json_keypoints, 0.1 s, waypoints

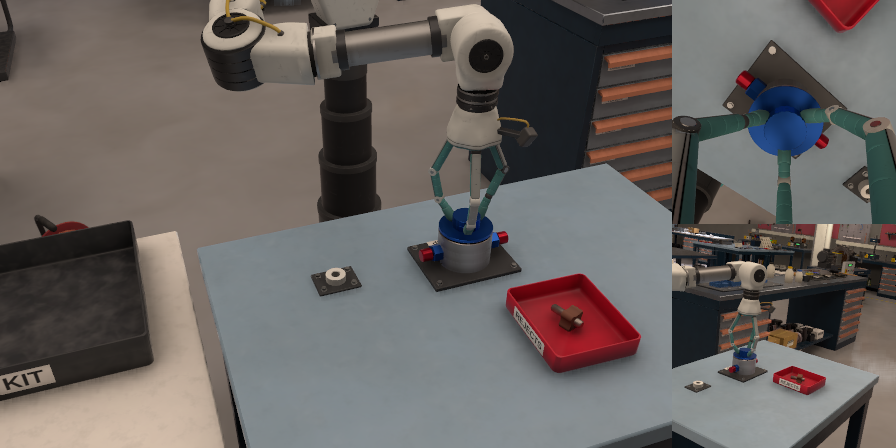R 588 -23 85, 0 0 -100, 12 -99 0, 37, tips 0 -24 199, 22 14 199, -21 12 199. Camera 1407 -541 730, -78 28 -56, 36 93 -4
{"arm": {"points": [588.3, -22.5, 205.3, 584.4, 5.3, 85.2, 591.1, -50.8, 85.3], "thumb": [0.0, -23.9, 198.8], "index": [22.2, 13.6, 198.9], "middle": [-20.6, 12.3, 199.1]}}

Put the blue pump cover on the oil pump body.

{"arm": {"points": [590.0, -22.2, 205.4, 587.4, -1.5, 85.3, 592.4, -43.1, 85.4], "thumb": [0.0, -18.4, 197.3], "index": [14.2, 8.6, 196.9], "middle": [-12.6, 7.8, 197.1]}}
